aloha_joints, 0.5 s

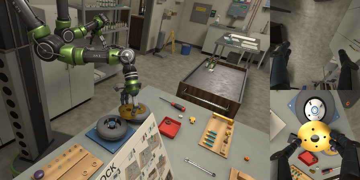R joints -11 24 73 -35 -77 -117, 652 -169 153, 0 0 -100, -65 76 0, 75, tips 0 -45 145, 12 47 147, -12 47 147. L joints 63 -8 118 -43 -111 -86, 170 552 192, 3 13 -99, -98 17 -1, 126, tips 0 75 145, 12 -74 147, -12 -74 147. Torso joints 845. Base. Camera 781 -837 648, -14 85 -50, 97 23 12
[1.099, -0.132, 2.065, -0.746, -1.930, -1.496, 1.00, 0.000, 0.075, 0.145, 0.012, -0.074, 0.147, -0.012, -0.074, 0.147, -0.195, 0.415, 1.267, -0.612, -1.338, -2.042, 0.60, 0.000, -0.045, 0.145, 0.012, 0.047, 0.147, -0.012, 0.047, 0.147, 0.845, 0.000, 0.000, 0.000]

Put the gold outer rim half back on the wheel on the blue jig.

[1.100, -0.132, 2.064, -0.746, -1.929, -1.496, 1.00, 0.000, 0.075, 0.145, 0.012, -0.074, 0.147, -0.012, -0.074, 0.147, -0.195, 0.415, 1.269, -0.613, -1.340, -2.042, 0.48, 0.000, -0.002, 0.132, 0.012, 0.011, 0.140, -0.012, 0.011, 0.139, 0.845, -0.001, -0.001, 0.000]
